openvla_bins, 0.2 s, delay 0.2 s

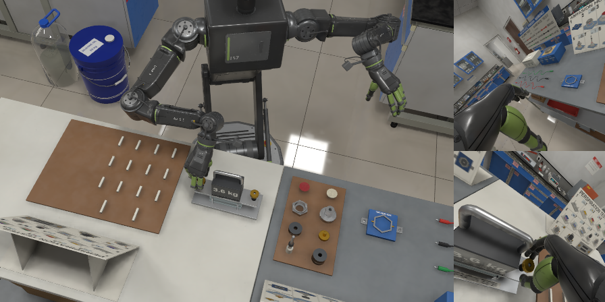R -84 100 1631, -2 56 83, -44 74 -51, 37, tips 14 21 124, 24 72 125, 7 73 125, -10 41 62, -22 40 56. L 530 -156 1611, 14 71 69, -60 -49 63, 96, tips 15 12 123, 21 -106 124, 4 -106 125, -13 -107 122, -28 -104 102. Base. Camera 1510, 2 -56 -83

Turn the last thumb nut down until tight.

127 128 128 129 113 107 96 129 128 128 128 128 128 128 128 128 128 128 129 128 128 129 128 128 128 128 128 128 255 128 128 128 128 128 128 128 128 128 128 128 128 128 128 128 128 128 128
